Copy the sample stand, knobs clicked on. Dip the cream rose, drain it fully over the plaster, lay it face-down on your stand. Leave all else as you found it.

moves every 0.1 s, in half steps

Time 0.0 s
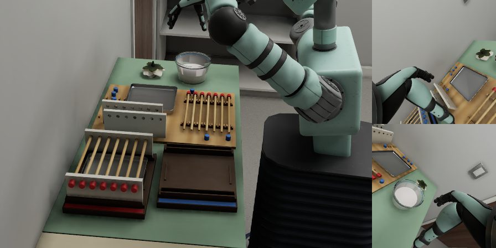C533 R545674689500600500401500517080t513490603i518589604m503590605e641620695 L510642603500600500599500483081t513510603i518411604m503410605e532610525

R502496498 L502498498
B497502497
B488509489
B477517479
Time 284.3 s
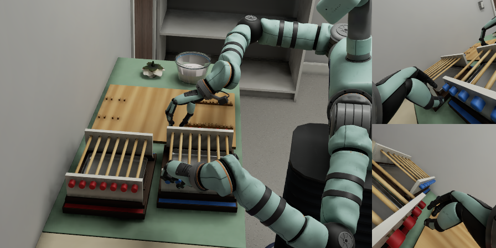C533 R505700558477596482403476498016t513526605i524557607m506553605e562656637 L503695485482588543589533470012t512477604i513441606m505464562e594701444

Ri496495498 L503462493i500503499
L503470495
L504482499i500501500
hold
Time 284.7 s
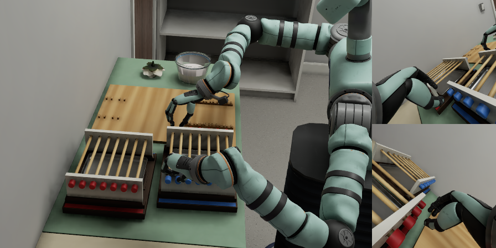C533 R505700558477596483403476498014t513526605i520553605m506553605e562656637 L503690484482588543589533470011t512477604i513443606m505464562e593697442

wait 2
Rt500496501i500505502m499497498
Rt499485502i498517503m499488488
Rt500473501i498529501m499485474
Rt500469498i495530497m500487465
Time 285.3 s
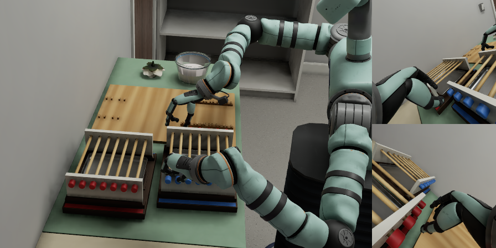C533 R505700558477596483403476498036t512508607i519574608m504539587e562656637 L503690484482588543589533470011t512477604i513443606m505464562e593697442

Rt501476497i495521496m500495470
Ri495510497m501500483
Rm501500493
Rm500500498
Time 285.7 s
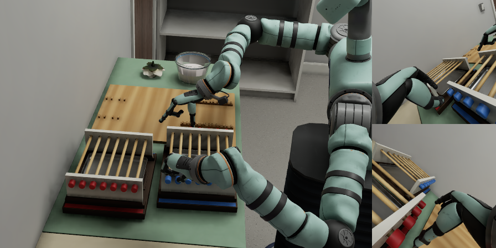C533 R505700558477596483403476498059t513490603i513588604m505536563e562656637 L503690484482588543589533470011t512477604i513443606m505464562e593697442

R503496506t499503501i499497501m500500499
R498496525t500509501i500492501e502494514
R492498544502502500500t500514501i500488501 L502496502
R489496561502502498500t500513500i500488500
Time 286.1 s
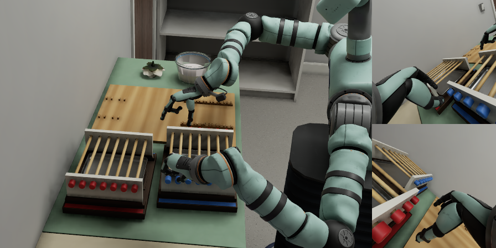C533 R503701565477596484403477499044t513500605i513578606m505537563e563655641 L503690484482588543589533470011t512477604i513443606m505464562e592697442

R487496574503502495500t500510500i500489500
R487496584t500511500i500489500
R484496590504502497500t500514500i500488500
R483498595503504495500t500512500i500489500e523492551
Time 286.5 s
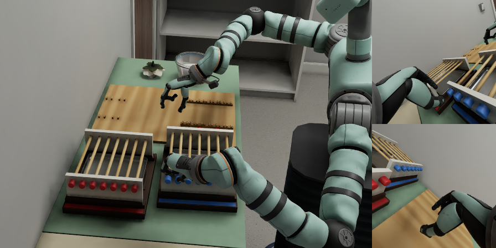C533 R499700584480597486402480500024t513514605i513564606m505537563e568654653 L503690484482588543589533470011t512477604i513443606m505464562e592697442

R483498595503504495500t500509500i500489500e528490552
R482496593504502497500t500507500i500495500e527494546
R482496593506502497500t500503500i500496500
R483496595506502497500t500500499
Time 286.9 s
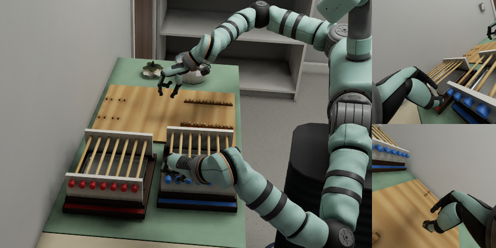C533 R495700605483598489402483501013t513521605i513557606m505537563e574652664 L503690484482588543589533470011t512477604i513443606m505464562e593697442

R483498595503502495500t500504499i500493499m500500499
R483498595503504495500t500502500i500499500m500500499
R483496595504504497500t500503500i500497499
R484496592504502497500t499500500i500502500m500500501
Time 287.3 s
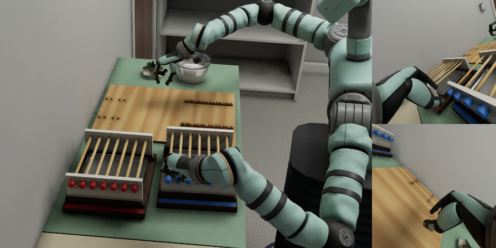C533 R490701626486599492401486502009t513524604i513554605m505537562e580652672 L503690484482588543589533470011t512477604i513443606m505464562e593697442

R484498592504502497500m500500501
R482498593506504497500t500499500
R483498595505504495500
R482498593503502495500
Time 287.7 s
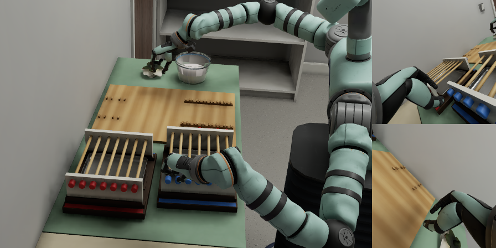C533 R486701647489599495401489504010t513523604i513555605m505537563e583653676 L503690484482588543589533470011t512477604i513443606m505464562e593697442

R482496593504502497500e500504500
R485496594504504497500
R484496590504504497500
R486498580506502499500
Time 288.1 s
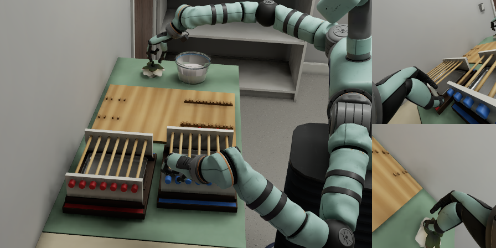C533 R482701667491600498401492506010t513523604i513555605m505537563e583655675 L503690484482588543589533470011t512477604i513443606m505464562e593697442

R488498569506502499500
R490496559504502497500
R494496544
R498498525
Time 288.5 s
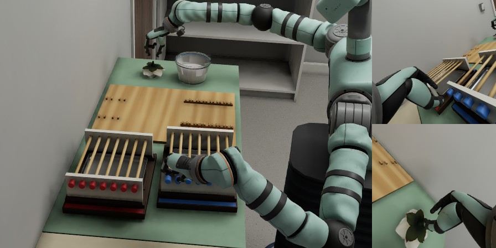C533 R479701679493600500400493506010t513523604i513555605m505537563e579657672 L503690484482588543589533470011t512477604i513443606m505464562e593697442

R502498510
hold
hold
hold
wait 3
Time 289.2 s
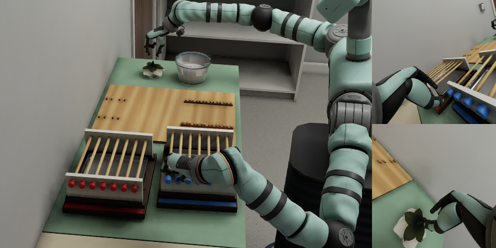C533 R479701679493600500400493506010t513523604i513555605m505537563e579658671 L503690484482588543589533470011t512477604i513443606m505464562e593697442

R506496497
hold
hold
hold
R502518500
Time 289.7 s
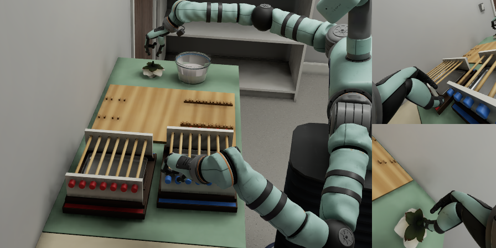C533 R479701679493600500400493506010t513523604i513555605m505537563e579657672 L503690484482588543589533470011t512477604i513443606m505464562e593697442

R502538498
R504540499
R504532499
R504518499
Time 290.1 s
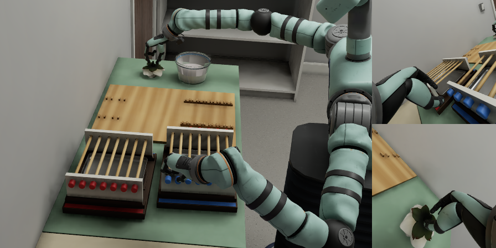C533 R479709679493600500400493506010t513523604i513555605m505537563e579662671 L503690484482588543589533470011t512477604i513443606m505464562e593697442

hold
hold
Rt500502500i500498500
Rt500505500i500496500
Ri500496500
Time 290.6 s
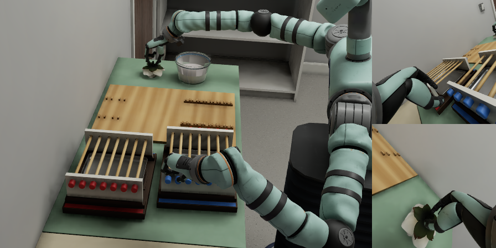C533 R479710679493600500400493506007t513525604i513553605m505537563e579662671 L503690484482588543589533470011t512477604i513443606m505464562e593697442

Rt500504500i500496500
Rt500504500i500496500
Ri500495500
Rt500504500i501495500
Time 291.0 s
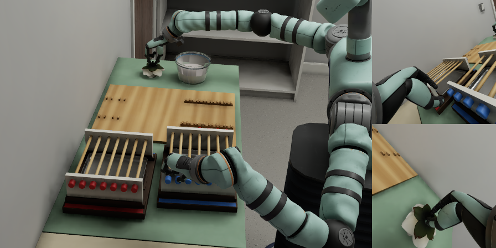C533 R479710679493600500400493506001t513529604i513548606m505537563e579662671 L503690484482588543589533470011t512477604i513443606m505464562e593697442

Rt500504500i501495500
Rt500501499i501498499
Rt500504498i501495498m500500498
Rm500500497
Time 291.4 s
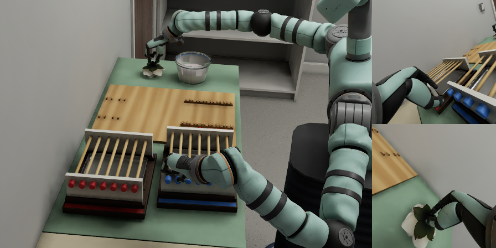C533 R479710679493600500400493506000t513530604i514546605m505537562e579662671 L503690484482588543589533470011t512477604i513443606m505464562e593697442

Rt500506498i500495498
Rm500500497
Rm500500497
Rt501506499i501495499
Rm500500497
